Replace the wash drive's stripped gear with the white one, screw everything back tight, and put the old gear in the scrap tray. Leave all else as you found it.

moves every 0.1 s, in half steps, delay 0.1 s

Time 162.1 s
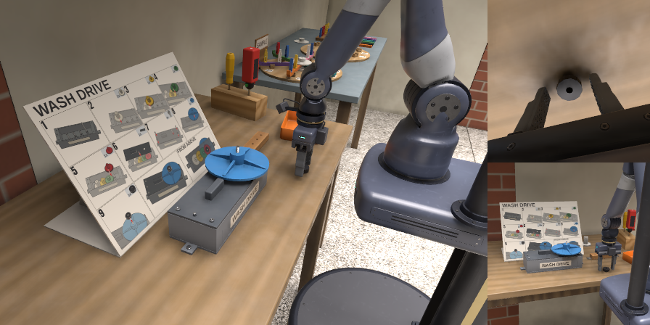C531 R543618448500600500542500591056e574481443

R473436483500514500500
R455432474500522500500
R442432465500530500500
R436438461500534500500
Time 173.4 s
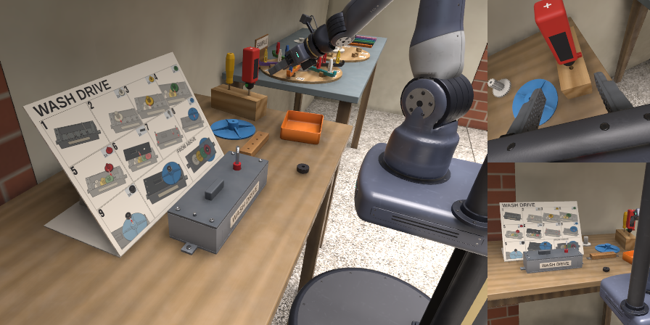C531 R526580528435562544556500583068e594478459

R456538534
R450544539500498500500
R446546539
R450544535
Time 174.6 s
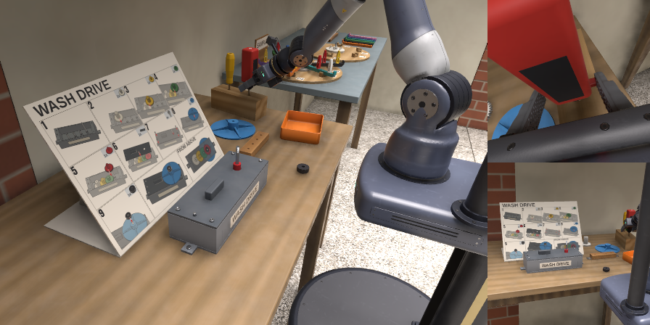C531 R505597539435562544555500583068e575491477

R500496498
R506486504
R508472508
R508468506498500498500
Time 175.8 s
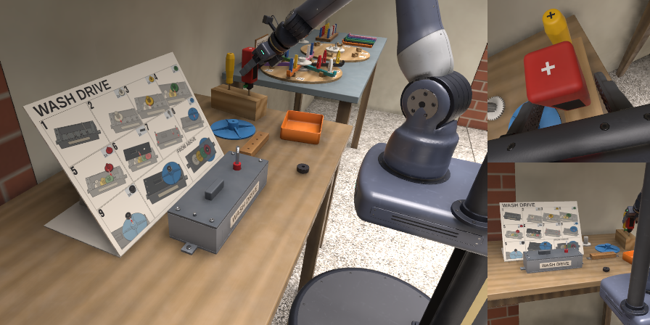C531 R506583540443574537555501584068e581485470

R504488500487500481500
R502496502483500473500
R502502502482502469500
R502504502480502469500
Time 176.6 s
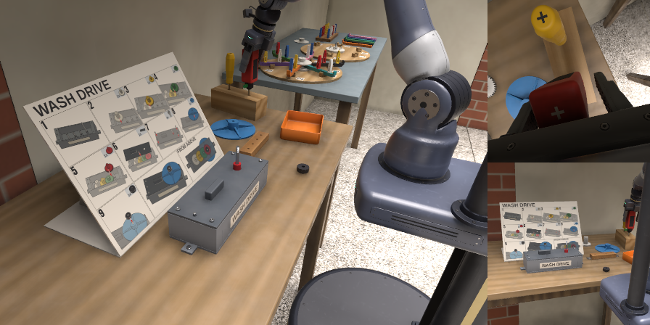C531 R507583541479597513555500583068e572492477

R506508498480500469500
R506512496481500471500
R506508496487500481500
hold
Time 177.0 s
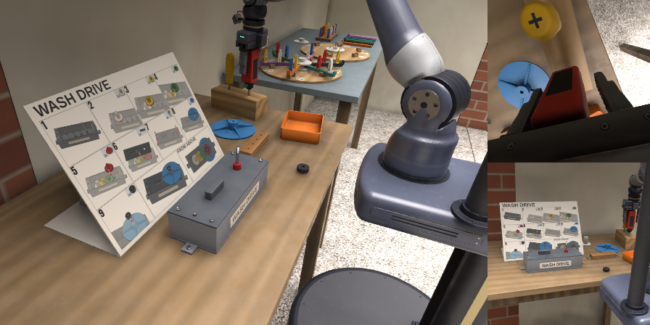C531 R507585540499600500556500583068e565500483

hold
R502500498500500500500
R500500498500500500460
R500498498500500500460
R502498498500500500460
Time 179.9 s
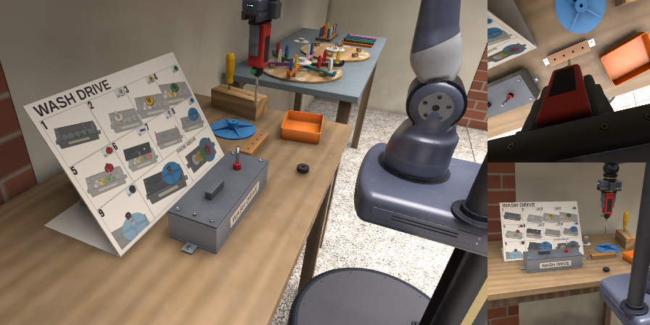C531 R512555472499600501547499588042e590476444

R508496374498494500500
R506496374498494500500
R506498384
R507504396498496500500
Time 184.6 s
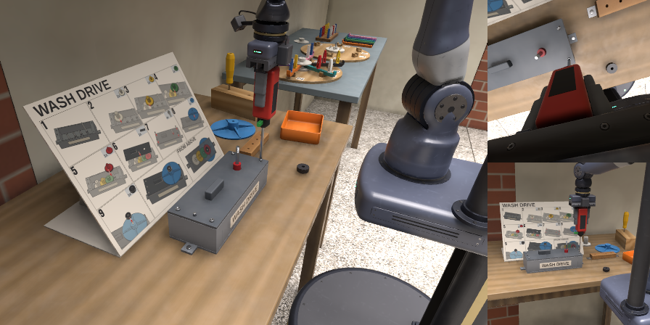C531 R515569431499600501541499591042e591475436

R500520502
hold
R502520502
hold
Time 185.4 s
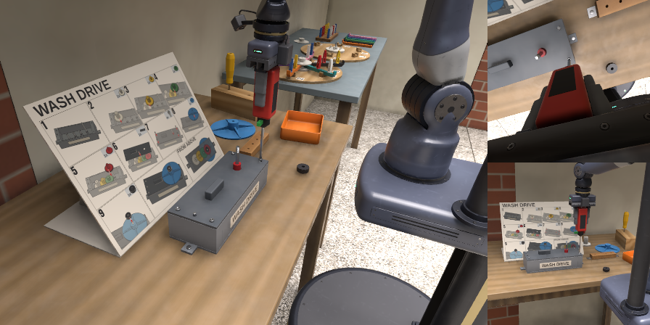C531 R515569431499600501541499591042e592475436

hold
hold
hold
hold
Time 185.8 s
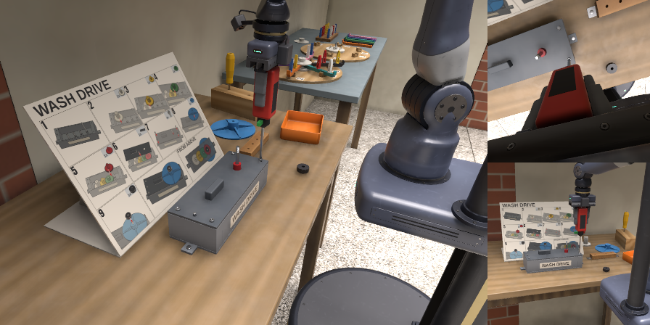C531 R515569431499600501541499591042e592475436

R502516502
R502510502
R500502502
R500488500
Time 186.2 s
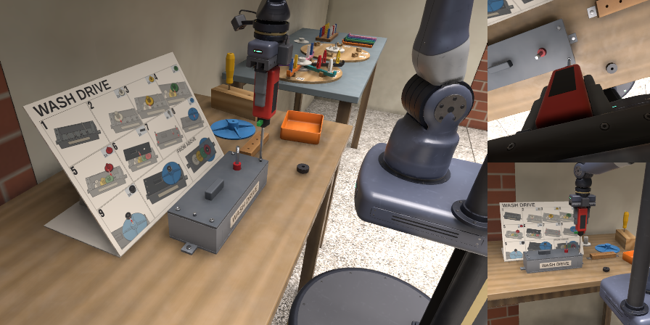C531 R515569431499600501541500591042e592475436

R500472498
R497460488
R489458473
R480468453
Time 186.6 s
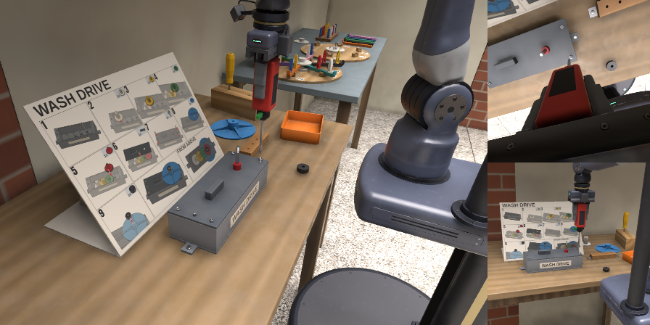C531 R513562428499600501541500591042e593475436

R471482434498498500500
R464496416
R459504402
R453506391
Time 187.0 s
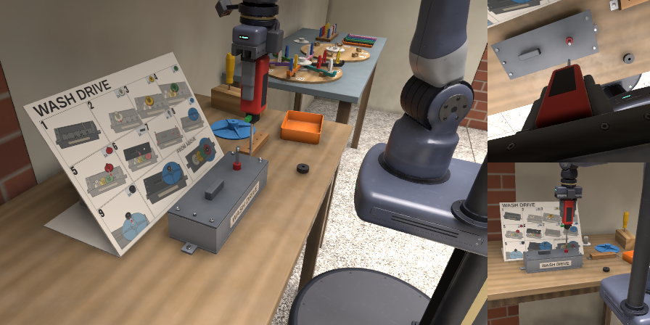C531 R506560410500600501540500591042e584477431

R454508389500498502500
R457508396
R461506408
R466504422
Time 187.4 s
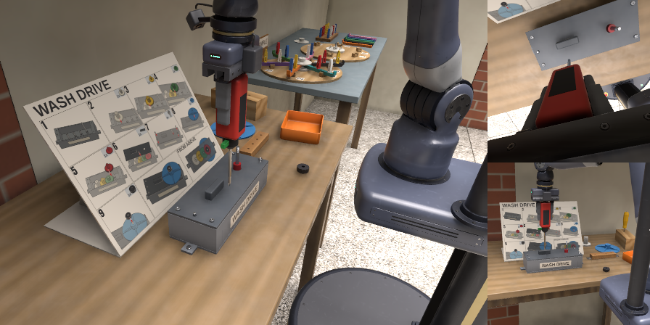C531 R496562387499600501540499592042e571484420

R473502439498498500500
R482500457
R489500471
R495498486
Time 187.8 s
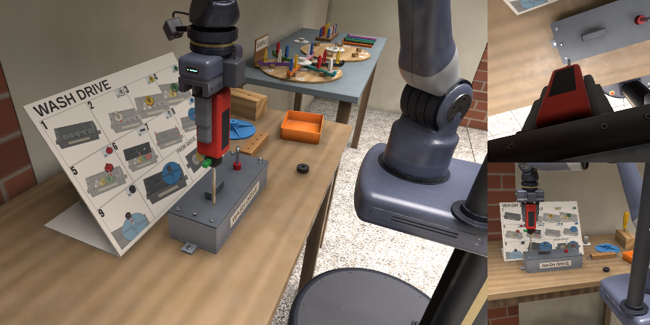C531 R491563376499600500539500592042e565488415

hold
hold
hold
R504506502
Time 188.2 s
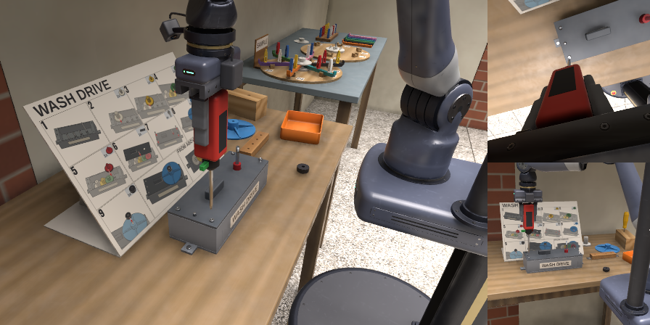C531 R491563375499600500539500592042e565488414

R504514502
R504518502
R502516502
R502514502
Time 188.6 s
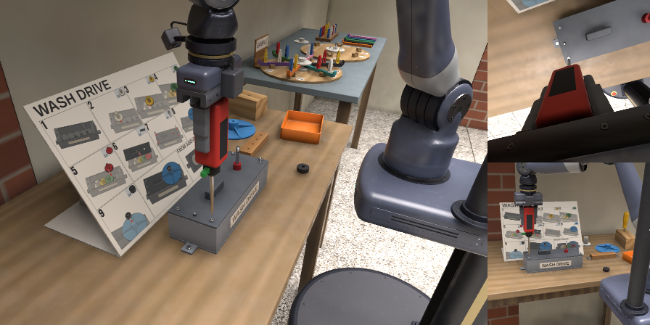C531 R491567375499600500539500592042e564489414

R502512502
R502510502
R502508500
R502512502
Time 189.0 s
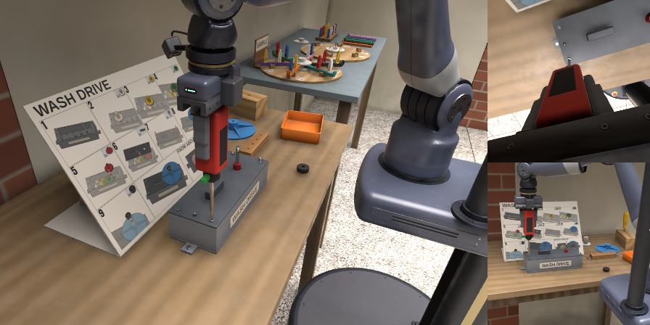C531 R491569375499600500539500592042e564489414

R502516502
R502518502
hold
R500518502500500500500
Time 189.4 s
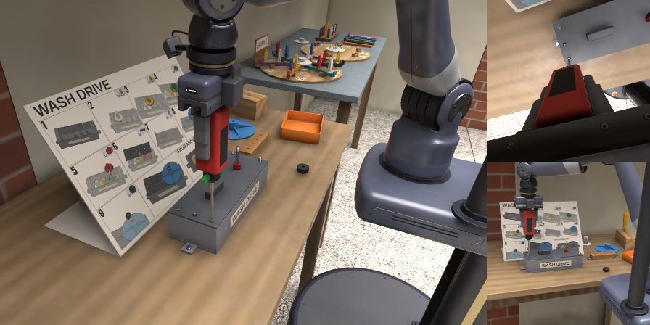C531 R491569375499600500539501592042e564489414

hold
hold
hold
hold
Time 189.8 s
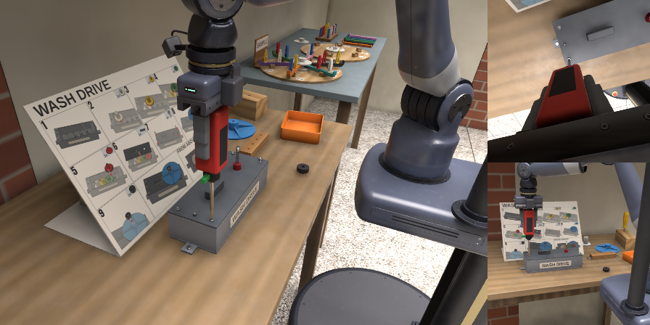C531 R491569375499600500539501592042e564489414

hold
hold
hold
R502520502
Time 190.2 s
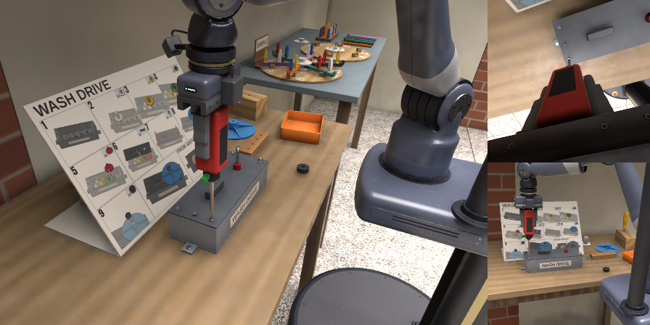C531 R491569375499600500539501592042e564489414

hold
hold
R500520500
hold
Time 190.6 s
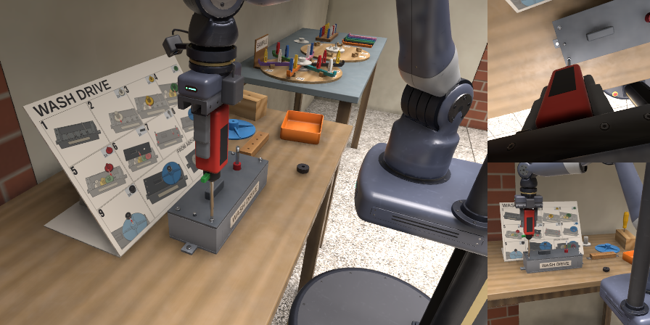C531 R491569375499600500539501592042e564489414

R502518502
R502518502
hold
hold
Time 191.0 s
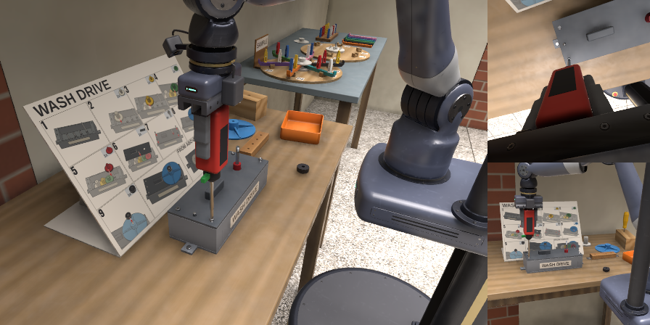C531 R491569375499600500539501592042e564489414

hold
hold
R500516502
hold
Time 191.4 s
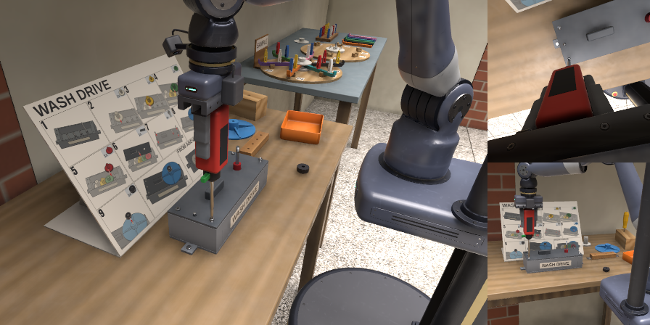C531 R491569375499600500539500592042e564489414

hold
R502516502
hold
R502516500
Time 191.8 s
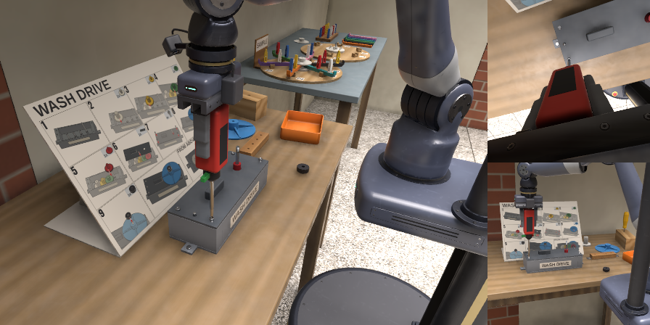C531 R491569375499600500539501592042e564489414

hold
hold
R500516502
hold
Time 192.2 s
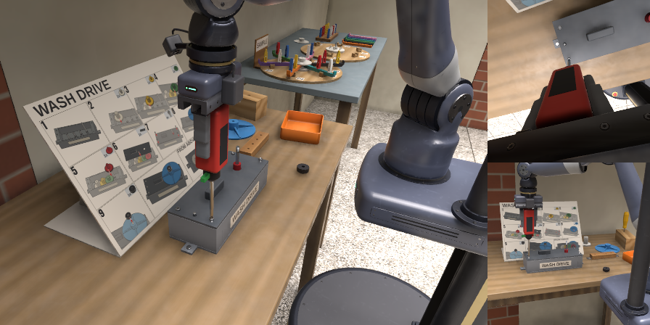C531 R491569375499600500539500592042e564489414

hold
hold
R502514502
R502508502
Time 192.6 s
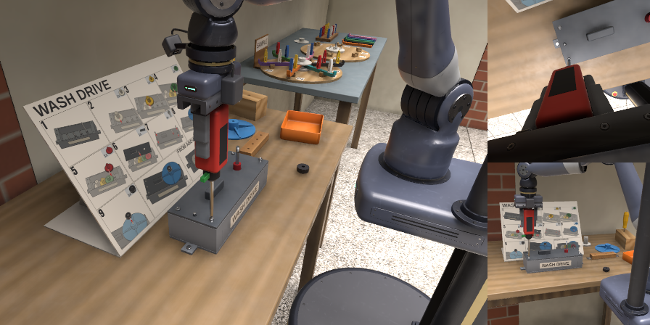C531 R491569375499600500539501592042e564489414

R502500502
R502488502
R500476502
R492468506
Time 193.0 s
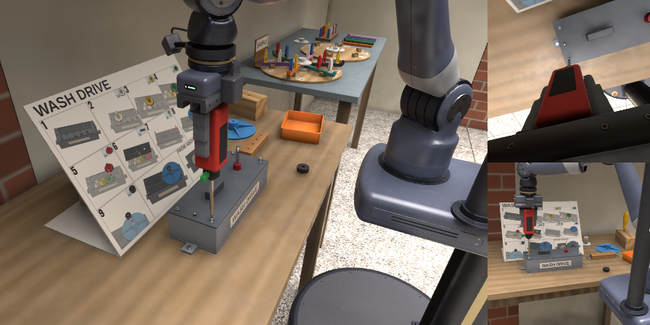C531 R491567375499600500539500592042e564489414

R479470511
R463480518
R453490524
R451498524
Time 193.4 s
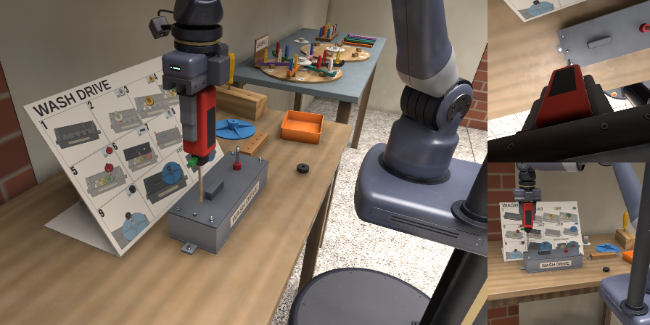C531 R483563379499600500539500592042e560492415

R455500522
R465498518
R477498513
R490498505
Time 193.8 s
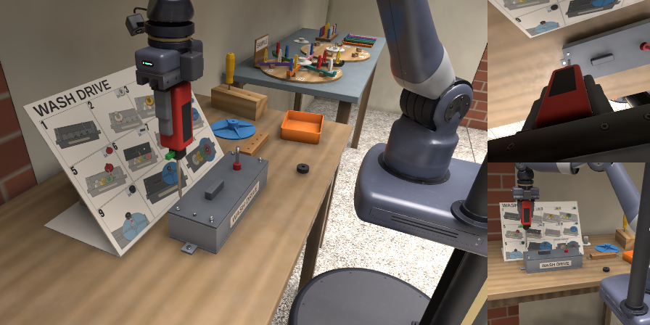C531 R475563382499600500539500592042e553496415

hold
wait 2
R502496502
R502502502
R504512502
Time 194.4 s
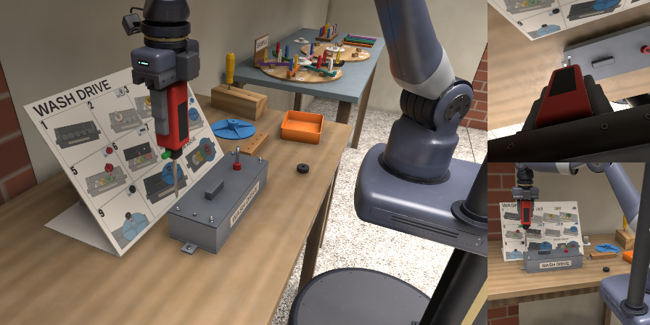C531 R474563383499600500539500592042e553496415

R504518502
R504518502
R502514502
R502512500
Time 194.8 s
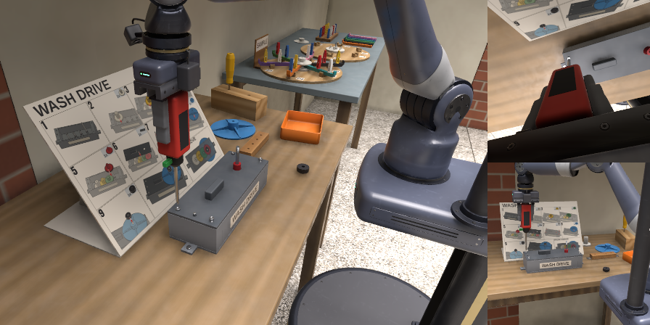C531 R475568383499600500539500592042e553497415

R504510500
R504508500
R502508502
R502512502
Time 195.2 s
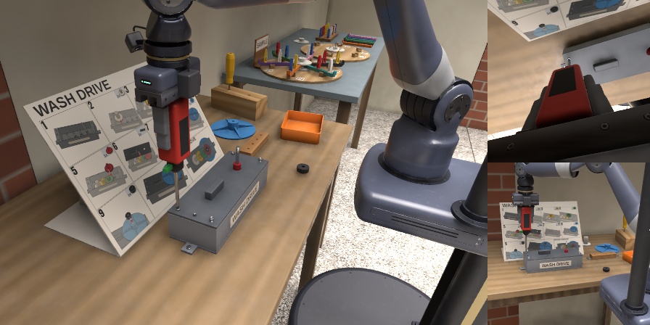C531 R475570383499600500539501592042e552497415

R502516502
hold
hold
hold
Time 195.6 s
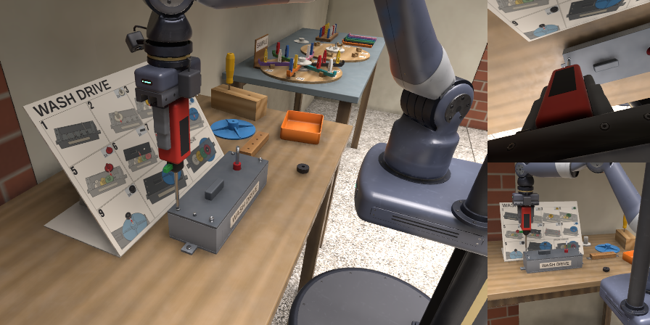C531 R475570383499600500539501592042e552497415

hold
hold
hold
hold
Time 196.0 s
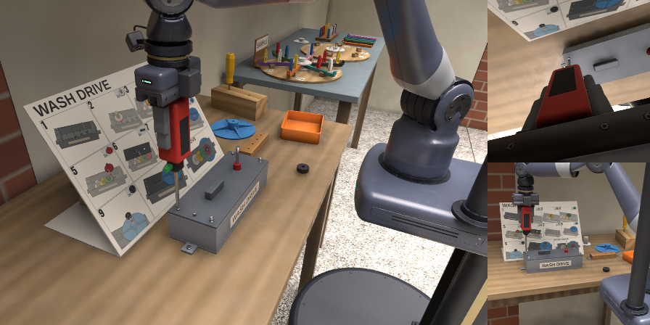C531 R475569383499600500539501592042e552497415

hold
hold
R500518502
R500518502
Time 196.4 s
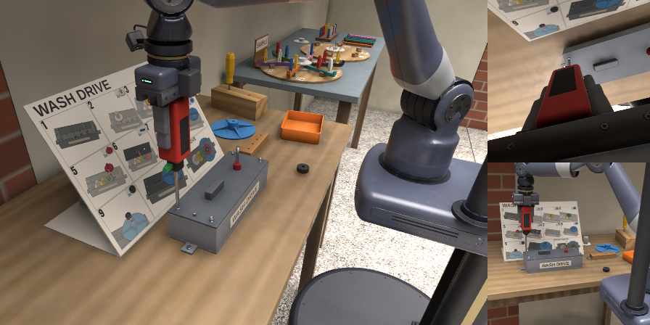C531 R475569383499600500539501592042e552497415

hold
R502518502
hold
hold
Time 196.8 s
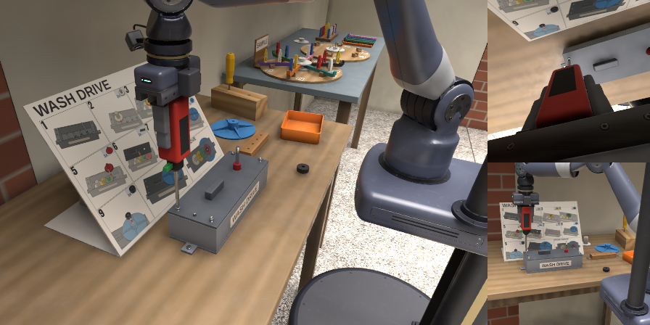C531 R475569383499600500539501592042e552497415

R500518502
hold
R502518502
R502518502
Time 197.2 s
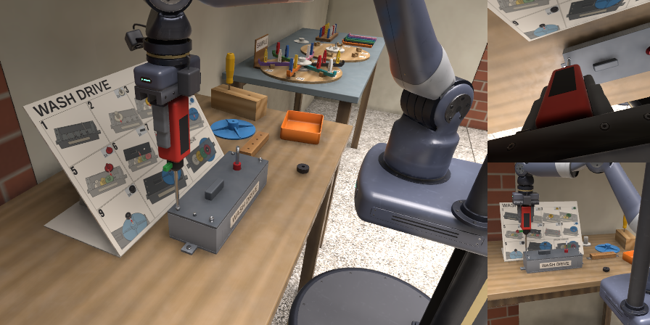C531 R475569383499600500539501592042e552497415

hold
R500518502
R500518502
hold
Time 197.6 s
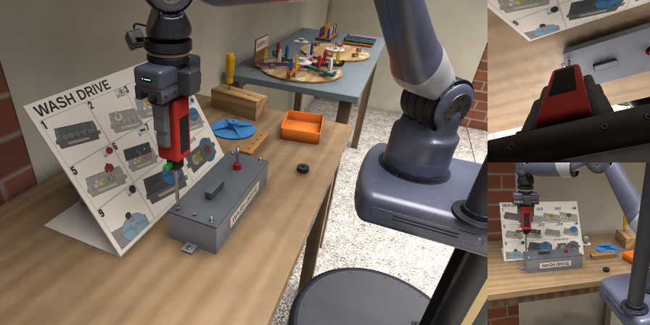C531 R475569383499600500539501592042e552497415

R502518502
R502516502
hold
hold
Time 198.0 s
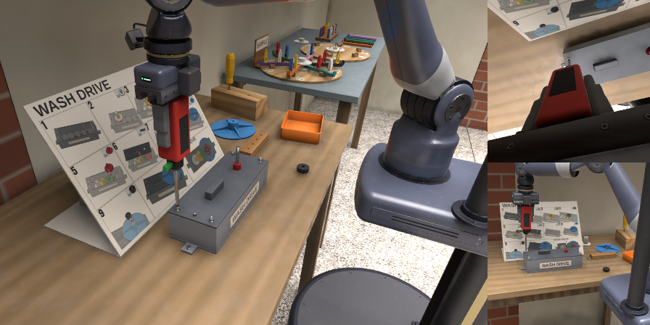C531 R475569383499600500539501592042e552497415

hold
hold
hold
hold
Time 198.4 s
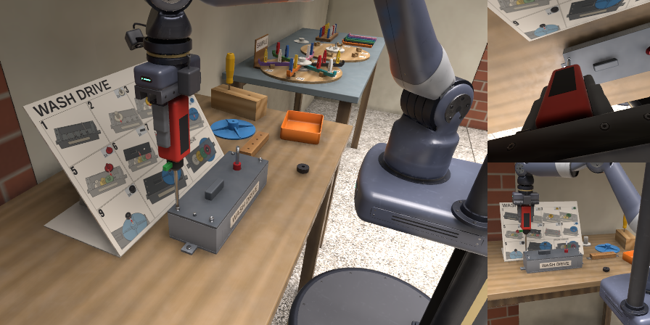C531 R475569383499600500539501592042e552497415

R502514502
R502508502
R502500502
R502486502
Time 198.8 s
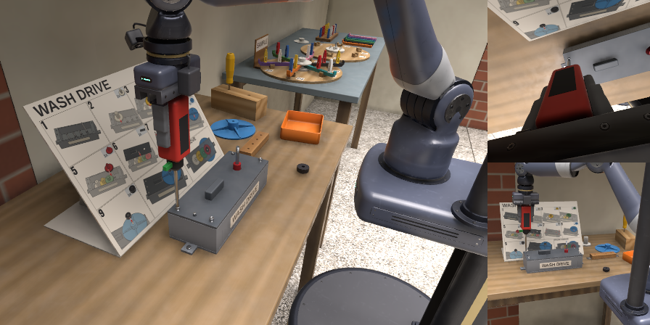C531 R475569382499600500539501592042e553497415

R504470506
R509458516
R515456529
R524466549
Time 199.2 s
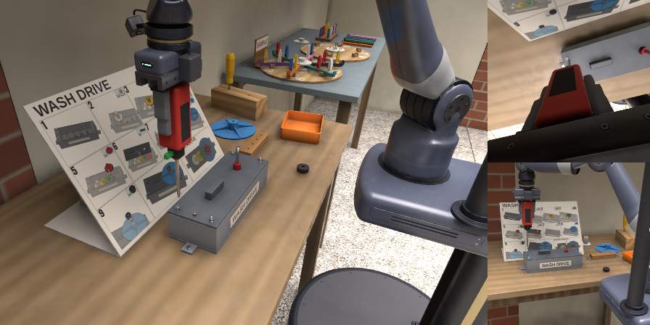C531 R476562386499600500539501592042e555494417

R531482568
R540494588
R545502602
R549504609
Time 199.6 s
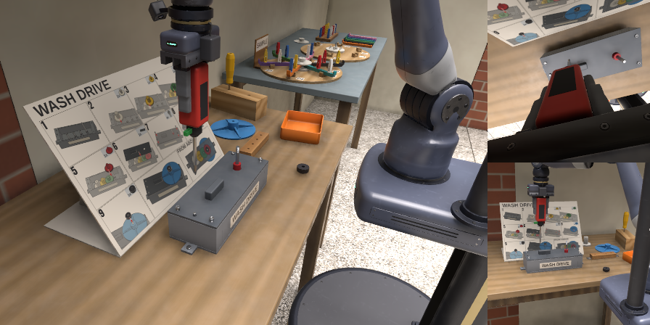C531 R484560404499600500539501592042e565486426

R550506611
R549506605
R543506596
R534504580
